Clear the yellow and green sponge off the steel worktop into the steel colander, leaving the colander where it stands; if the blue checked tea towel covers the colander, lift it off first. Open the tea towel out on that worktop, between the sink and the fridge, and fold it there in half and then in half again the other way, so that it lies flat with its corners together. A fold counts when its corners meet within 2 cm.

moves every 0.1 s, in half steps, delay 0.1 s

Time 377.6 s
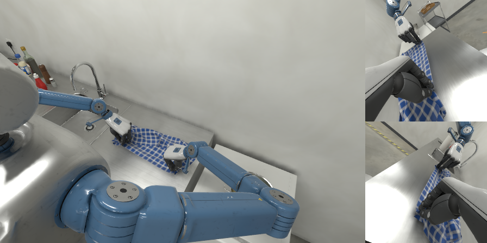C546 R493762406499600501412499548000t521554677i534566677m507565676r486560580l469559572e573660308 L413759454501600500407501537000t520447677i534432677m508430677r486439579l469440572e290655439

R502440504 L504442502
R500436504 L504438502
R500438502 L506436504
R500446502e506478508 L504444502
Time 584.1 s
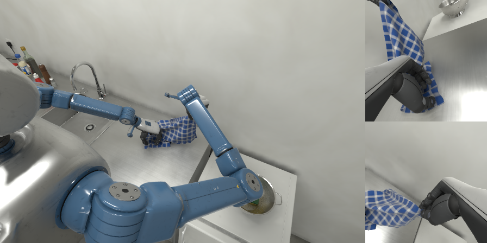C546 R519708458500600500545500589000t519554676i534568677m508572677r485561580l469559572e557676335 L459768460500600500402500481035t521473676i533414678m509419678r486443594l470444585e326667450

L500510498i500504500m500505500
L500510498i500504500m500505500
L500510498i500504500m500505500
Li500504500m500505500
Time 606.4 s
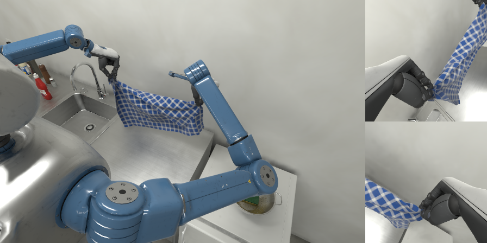C546 R525672448500600500545500589000t519554676i534568677m508572677r485561580l469559572e565660335 L406668500500600501421501438000t521451674i532433677m505438675r486439580l469440572e280625439

hold
hold
hold
hold
hold
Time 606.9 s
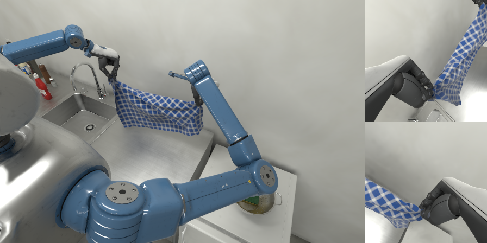C546 R525672448500600500545500589000t519554676i534568677m508572677r485561580l469559572e565660335 L406668500500600501421501438000t521451674i532433677m505438675r486439580l469440572e280625439

hold
hold
hold
hold
R493504482 L495496484500498500500
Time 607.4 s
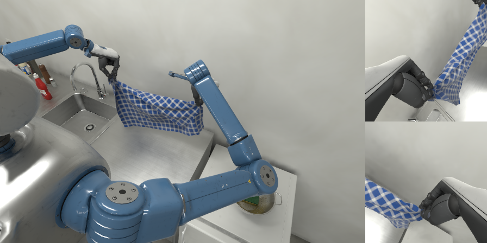C546 R525672448500600500545500589000t519554676i534568677m508572677r485561580l469559572e565660335 L406668500500600501421501438000t521451674i532433677m505438675r486439580l469440572e280625439

R484512467 L489494473500496500500
R478518451 L482492461500492500500e485490489
R473520443 L478490453500490500500
R471522441e507512470 L478490449500492500500
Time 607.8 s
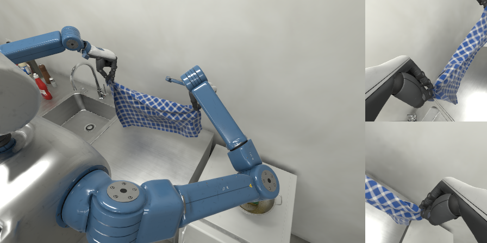C546 R521675440500600500545500589000t519554676i534568677m508572677r485561580l469559572e566663330 L403667494501600501425501434000t521451674i532433677m505438675r486439580l469440572e275623435

R471526441 L478494451500492500500
R471526443 L478494453500490502500
R471526445 L478496453498490502500
R471524445 L478500455498490502500
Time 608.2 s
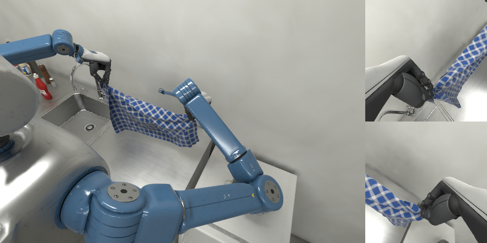C546 R514681428501600501545499589000t519554676i534568677m508572677r485561580l469559572e567667322 L397666484501600501429501429000t521451674i532433677m505438675r486439580l469440572e269622430

R471526443 L482508459500490500500
R471526443 L491522478500492500500
R471528447 L504536502
R482540463 L513544519498500502500
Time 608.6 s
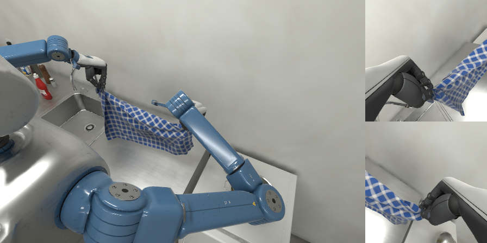C546 R509686418500600501545499589000t519554676i534568677m508572677r485561580l469559572e568669317 L395670479501600502434502425000t521451674i532433677m505438675r486439580l469440572e266622427

R493552484 L515544525
R506554510e495514484 L515540525
R515552527 L513540523
R522548535 L515538521
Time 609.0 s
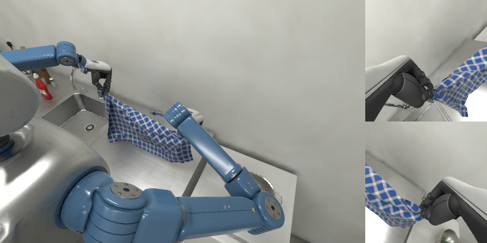C546 R508697417500600499545500589000t519554676i534568677m508572677r485561580l469559572e567673312 L398679485500600500433500425000t521451674i532433677m505438675r486439580l469440572e270625430

R520548535 L513540521
R520548535 L513540519
R522548535 L513540521e521514517
R522550537 L513542521e521512517
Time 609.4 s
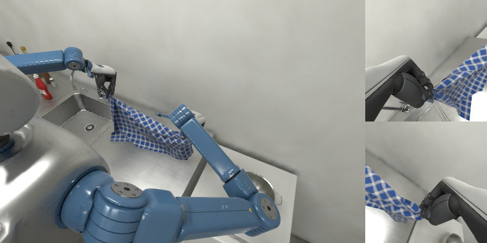C546 R512708425500600499545501589000t519554676i534568677m508572677r485561580l469559572e565676312 L401689490500600500433500426000t521451674i532433677m505438675r486439580l469440572e273629433

R522552537500500500500 L515544525
R522554539498500502500 L515548523
R524554541 L513546523
R524556541500502502500e487514519 L513546523
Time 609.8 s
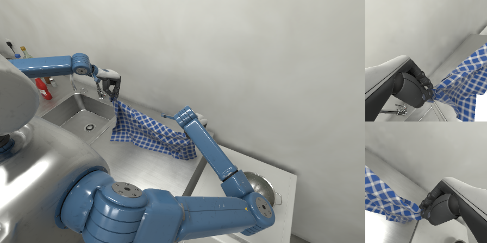C546 R516720433499600497545504589000t519554676i534568677m508572677r485561580l469559572e562680313 L404699496500600500433500426000t521451674i532433677m505438675r486439580l469440572e277632436

R522558541498500502500 L515546521
R524556541498500502500 L515546523
R524556541498500502500 L515546523
R524556541 L513548523
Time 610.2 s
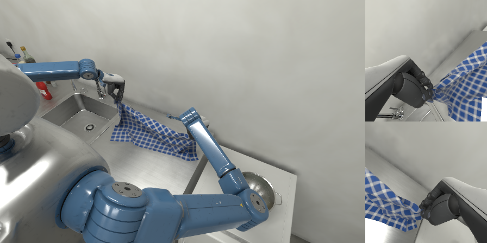C546 R521733442497600493545507589000t519554676i534568677m508572677r485561580l469559572e559683318 L407710502500600500433500426000t521451674i532433677m505438675r486439580l469440572e282636439

R524556541500502502500 L513546523
R522558541498502502500 L513546523e531520517
R524556541498500502500 L515546523e531518517
R524556541498500500500 L515546523
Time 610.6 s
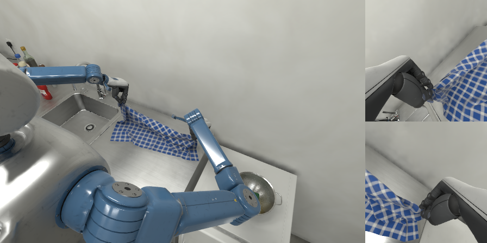C546 R525746451495599490545511589000t519554676i534568677m508572677r485561580l469559572e555686323 L410721508500600500433500426000t521451674i532433677m505438675r486439580l469440572e287641442

R524556541498500500500 L515546523
R522556541500500502500e476508541 L513544521
R522552539500500502500 L511542520
R519542531500502500500 L509530516
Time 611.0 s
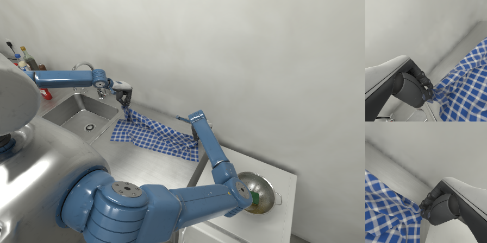C546 R530759460494599487544515588000t519554676i534568677m508572677r485561580l469559572e550688331 L413731514500600500433500426000t521451674i532433677m505438675r486439580l469440572e292645444

R511528522 L506520510
R506512510 L504508502
hold
R502498496502500500500
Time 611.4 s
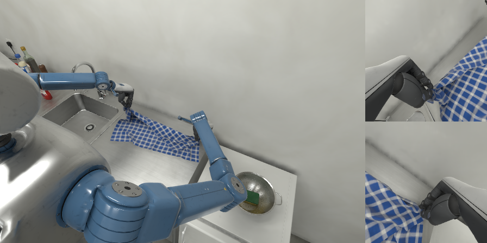C546 R532764465493599486545515588000t519554676i534568677m508572677r485561580l469559572e547689336 L414736516500600500433500425000t521451674i532433677m505438675r486439580l469440572e295648445

hold
R502498498
hold
hold
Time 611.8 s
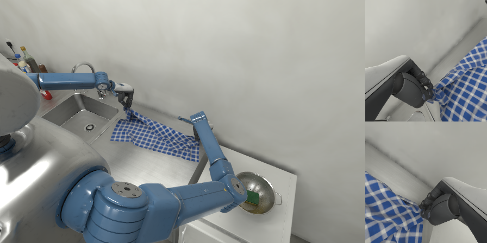C546 R532764464493599487545515588000t519554676i534568677m508572677r485561580l469559572e547689336 L414735516500600501433501425000t521451674i532433677m505438675r486439580l469440572e295648445

hold
R500496500 L500498498
hold
hold
hold
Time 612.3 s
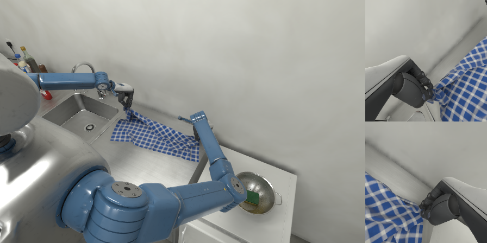C546 R532764465493599487545515588000t519554676i534568677m508572677r485561580l469559572e547689336 L414736516500600501433501425000t521451674i532433677m505438675r486439580l469440572e295648445

hold
R502498496 L504512496
L506528494
L506540492
L508544494
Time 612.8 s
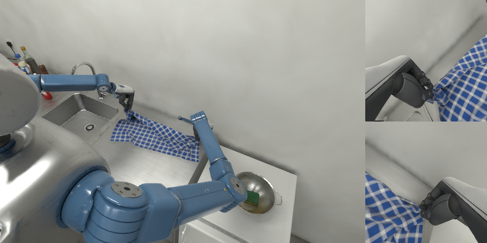C546 R532764465493599487545515588000t519554676i534568677m508572677r485561580l469559572e547689336 L414740516500600500433500425000t521451674i532433677m505438675r486439580l469440572e296650445

L508550492e524522505
L508548492
L508548494
L508548492
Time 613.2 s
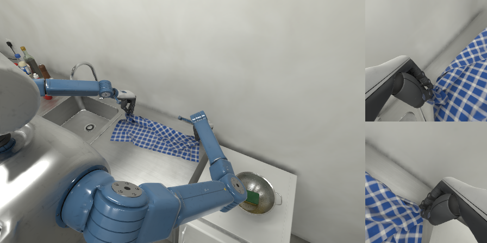C546 R532764465493599487545515588000t519554676i534568677m508572677r485561580l469559572e547689336 L416751515500600500433500425000t521451674i532433677m505438675r486439580l469440572e299654445

L506540494
Rt506533487i495486494m499487493 L506528494t503476492
Rt505522491i497494497m500494496r500499502l501499502 L504514496t502483495i499504498m503500498r500501502l501501502
Rt503502498i500511502m501509500r500499505l501498504 Lt501497500i501488502m503486502r500501506l501503507
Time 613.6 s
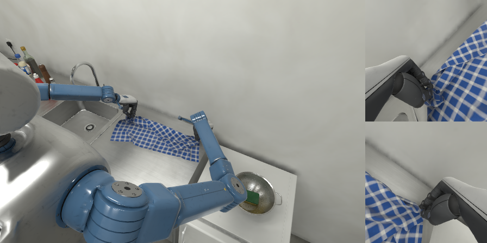C546 R532764465493599487545515588000t519555676i533568678m508572677r485561580l469559572e547689336 L417759514500600500433500426000t521450674i532433677m505438675r486439580l469440572e302659445

Rt503488500i501522501m501518501r500499509l501497510 Lt500508502i502478501m503473503r500505510l502505509
Rt503485501i501525501m500520502r500498507l501498506 Lt499512503i501479501m502478502r500503511l501503509
R500498498t501485502i501519498r500499504l500499503 L500498496i500483500m502482501r500501507
Rt500494501i500508499m500504501r500500503l500500502 Lt500504501i500493500m501493501r500500503
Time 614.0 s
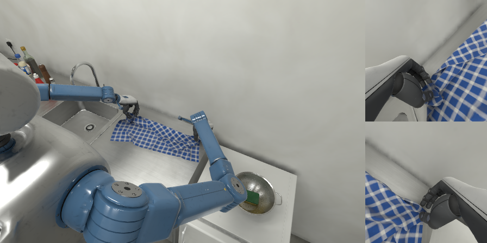C546 R532764465493599487545515588025t521543676i533589679m509591678r486558589l469556580e547689336 L417759515500600501433501425024t521457677i534411679m509412677r486444591l470445582e302659445

Rt500499500i500501500r500500503 Lm500497501r500500502l500500502
Rm500499500r500500503l501500502 Li500501500
Ri500499500r500500502l501500502
R500496496r500499502 L500494496
R500486496l501499502 L500478496
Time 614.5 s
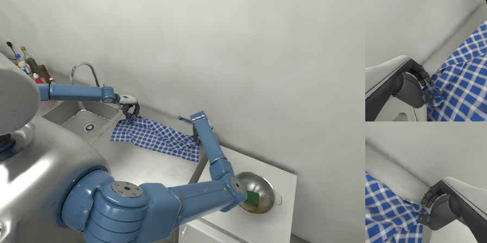C546 R532764465493599487545515588031t521540676i533593678m509592678r486558592l470556583e547689336 L417759514500600501433501425030t521459677i534408678m509407678r486443594l469445585e302659445

R502474496 L502462496
R502464498r500500501 L500450494
R500460496 L497446488i500499500
R498458494 L489452478500490500500t500504500i500496500m500496500e486480501
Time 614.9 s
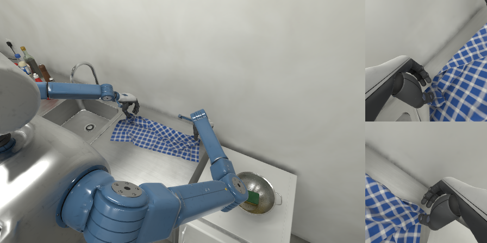C546 R533760465493599487545515588031t521540676i533592678m509592678r486557594l470555585e548688336 L417753514500600501433501425030t521459677i534408678m509407678r486443594l469445585e300657445

R497458488t500498500i500502500m500502500 L480464463500480500500t500508500i500492500m500493500
R495464478504494498500t500495500i500505500m500505500 L471476447500472500500t500510500i500490500m500490500
R494472464508490496500t500492500i500508500m500509500 L465482436500468500500t500510500i500491500m500491500
R492484450512488495500t500490500i500510500m500510500e526498447 L463488428500466500500i500494500
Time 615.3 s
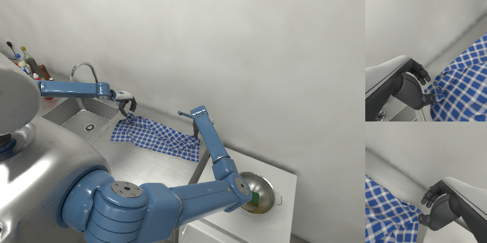C546 R532752463494599488544513589035t521539677i533594678m509594678r486557594l470555585e551686333 L413745508501600502444502417044t521466677i534401678m509401678r486443594l469445585e294654442

R487492443514484495500t500492500i500508500m500508500e527498437 L465490430502464500500
R487498439514484495500 L467500433500466502500
R487504439512484495500 L469512437498472502500
R487514447508486498500 L469526443498478502500
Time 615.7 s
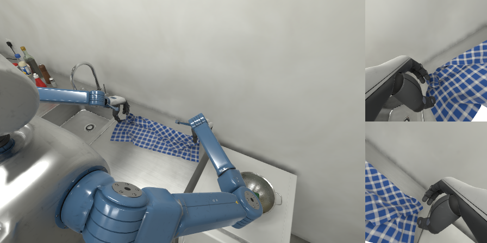C546 R529749452500600498534502594055t521529676i533605678m509605678r486557594l470555585e557686319 L405743493502600503467504406056t521472677i534395678m509395678r486443594l469445585e287656437

R488524455504486500500 L469536447498482504500
R488530461500488502500 L472544451498484504500e502520492
R492530464500490502500 L476544455500484502500e504520494
R493526470500492502500 L480538461500488500500
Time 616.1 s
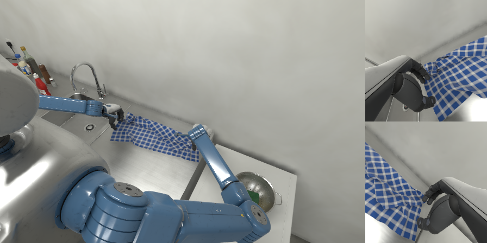C546 R527754442501600502524498597056t521528677i533605678m509605678r486557594l470555585e560686306 L398751481501600503482503402056t521472677i534395678m509395678r486443594l469445585e284660433

R497518478 L484528469498492502500
R497508488 L491514482498494502500
L498504492
hold
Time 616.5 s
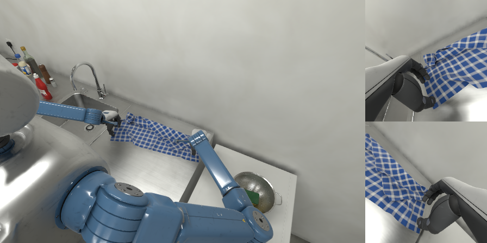C546 R526758438500600502521498598056t521528677i533605678m509605678r486557594l470555585e560687303 L396756476500600503488503401056t521472677i534395678m509395678r486443594l469445585e284662431

R500498498
hold
hold
hold
R500498496 L498498498
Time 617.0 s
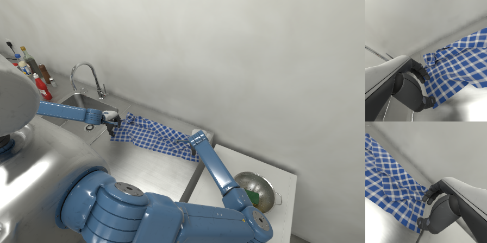C546 R526758438500600502521498598056t521528677i533605678m509605678r486557594l470555585e560687303 L396757476500600502488502401056t521472677i534395678m509395678r486443594l469445585e284662431

L498498498
hold
hold
R500510498500492500500 L498510506500498500500
R500522500500486500500 L499522514500494500500
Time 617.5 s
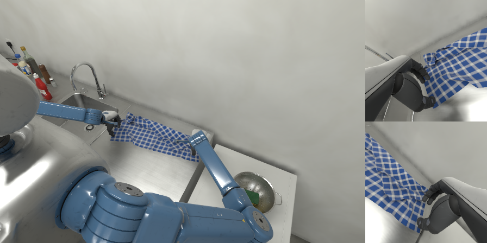C546 R526758438500600502521498598056t521528677i533605678m509605678r486557594l470555585e560687303 L395757476500600502488502401056t521472677i534395678m509395678r486443594l469445585e284662431

R502528502500486500500 L499528516500492500500
R502528502500488500500 L499526514502494500500
R502526498 L498522506
R500522496 L498520500
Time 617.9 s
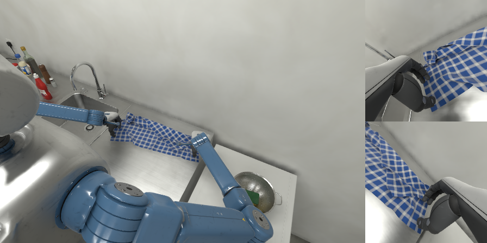C546 R526764439500600501511499599056t521528677i533605678m509605678r486557594l470555585e560686304 L395762480500600502493502400056t521472677i534395678m509395678r486443594l469445585e286665432

R498520496502500500500 L500518496
R498520498 L500520496
R500520498e496504510 L500518498
R500518498e496502510 L500516498e512506505
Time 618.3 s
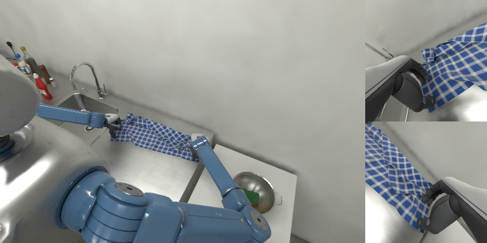C546 R526769439500600502510498599056t521528677i533605678m509605678r486557594l470555585e559688304 L395767480500600503493503400056t521472677i534395678m509395678r486443594l469445585e287668431

L500514498
R500508498 Lt501499500
Rt500504501i500496500m500496500 Lt501494500i500505500m500504500
Rt500505501i500495500m500494500 L498512500t502493500i500506500m500506500
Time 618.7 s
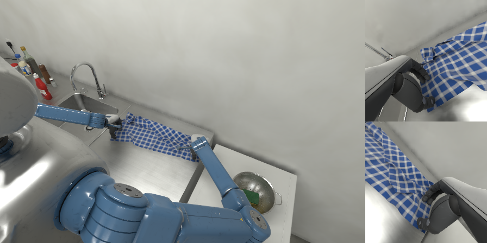C546 R526770439500600501510499599056t521528676i533605678m509605678r486557594l470555585e559688305 L395768480500600502493502400056t520472677i534395678m509395678r486443594l469445585e288667432

R500508496t500506500i500495500 Lt502494500i500506500
Rt500507500i500495500m500494500 Lt502500500i500506500m500506500
Ri500495500m500494500 Li500506500m500506500
Rt500506500i500495500m500494500 Li500506500m500506500
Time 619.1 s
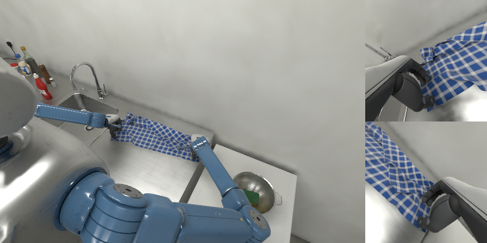C546 R526770439500600501511499599046t521531677i533599678m509599678r486557594l470555585e559688305 L395768480500600501493501400048t520470677i534402678m509401678r486443594l469445585e288667432

Rt501506500i500495500m500494500 Li500506500m500506500
Rt501507500i500495500m500494500 Li500506500m500506500
Rt501507500i500495500m500494500 Li500506499m500506499
Rt500507500i500494500m500494500 Li500507499m500506499
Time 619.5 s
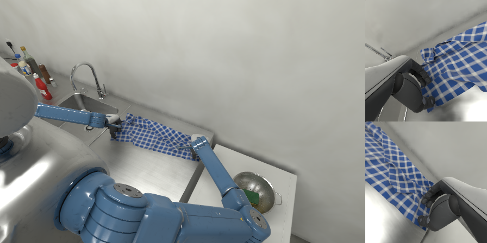C546 R526770439500600501510499599033t521537677i533592678m509590678r486557594l470555585e559688305 L395768480500600501493501400041t520472676i534410678m509410678r486443594l469445585e288667432

Rt500507500i500494500m500494500 Li500506500m500505500
Rt500507500i500494500m500494500 Lm500504500
Rt500507500i500494500m500494500 Li500504500m500504500
Rt501507499i500494499m500494499 Li500505500m500505500
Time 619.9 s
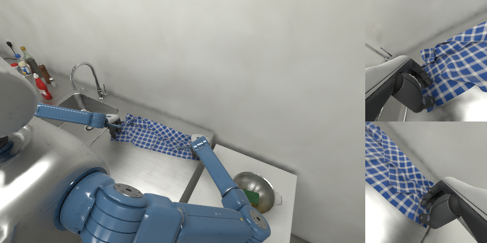C546 R526770439500600501510499599020t521543677i533586678m509583678r486557594l470555585e559688305 L395768480500600501493501400034t520472676i534417678m509415678r486443594l469445585e288667432

Rt501507499i500494499m500494499 Li500505500
Rt501507500i500494500m500494500 Li500505500m500505500
Rt500505500m500495500 Li500505500m500505500
Rt500505500i500495500m500495500 Li500506500m500505500
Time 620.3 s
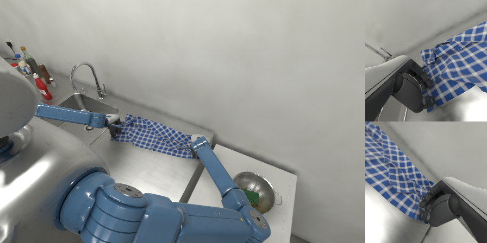C546 R526770439500600501511499599004t521552677i534578678m509575678r486557594l470555585e559688304 L395768480500600501493501400028t520472676i534423678m509422678r486443594l469445585e288667432

Rt500506500i500494500m500495500 Li500506500m500505500
Rt500503500i500494500 Li500505499m500505500
Rm500498499 Lm500505500
Rt502516495i498492497m499492496r500500498l500501498 Lt502488499i499504499m500502499r500500499l501499499
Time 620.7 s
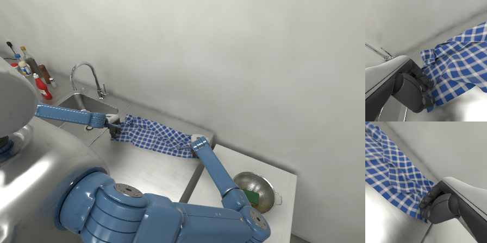C546 R526770439500600502511498599000t521554677i534573679m509572679r486557594l470555585e559688304 L395768480500600501493501400022t520472676i534429678m509427678r486443594l469445585e288667432

Rt503528490i496488495m499486493r500500496l501500496 Lt503475496i497508497m499507496r500499496l501499497
Rt504536485i496485493m498482490r500500496l501501496 Lt504462491i495514494m499512492r500500496l501499496
Ri496487494r500500496l501501496 Lt504466490i496513494m498514492r500500496l501499496
R500508496r500500496l501501496 Lt503477492m499511495r500500496l501499496
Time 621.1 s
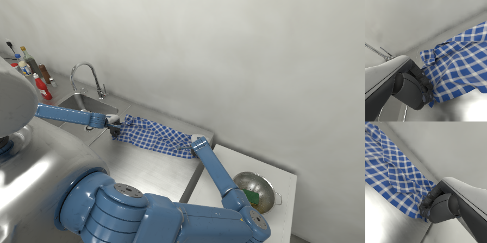C546 R526770439500600502511498599000t522557677i533568677m510572679r486557591l470556581e559688304 L395769480500600501493501400000t522452673i531437675m508435674r486443591l470444582e288668432

R500508494r500500496 Lr500500496
Rr500501496l500501497 L498506498m502505498r500499496l500499497
Rr500501496l500501497 L498506500t503479493r500499496l500499497
Rr500501496l500501497 Lr499499496l500499497
